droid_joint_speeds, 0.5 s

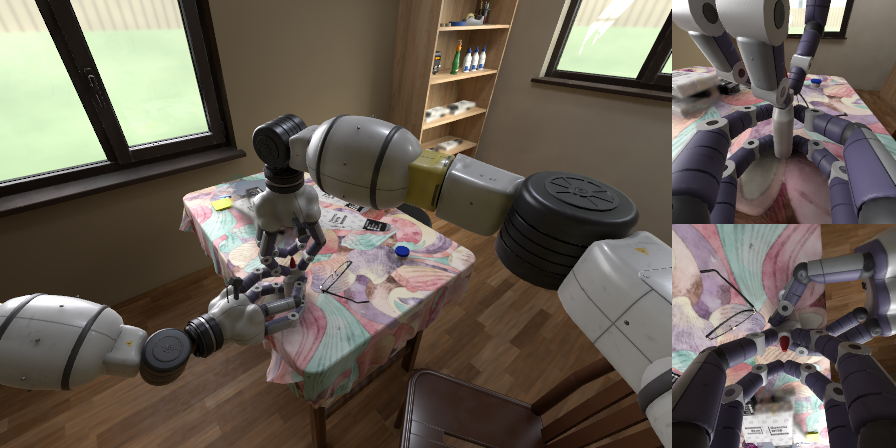R joints 95 -11 -89 57 -90 88 125, 745 225 121, 9 6 -99, -55 83 0, 20, tips 29 -22 233, 29 24 233, -29 9 229, -29 -10 229. L joints 82 60 -121 127 -38 -43 -154, 719 217 45, 83 -51 -21, -52 -85 0, 25, tips 29 24 233, 29 -27 234, -29 -26 233, -29 24 232. Torso joints 518. Camera 159 13 660, 81 12 -57, 15 -99 0

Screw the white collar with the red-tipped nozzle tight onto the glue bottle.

[0.01, 0.00, -0.01, 0.02, -0.01, 0.00, 0.15, 0.99, 0.000, 0.000, 0.000, 0.000, -0.002, -0.001, 0.000, 0.000, 0.000, 0.000, 0.000, 0.000, 0.00, 0.00, 0.00, 0.00, 0.00, 0.00, 0.00, 0.95, 0.000, 0.000, 0.000, 0.000, 0.000, 0.000, 0.000, 0.000, 0.000, 0.000, 0.000, 0.000, 0.000]
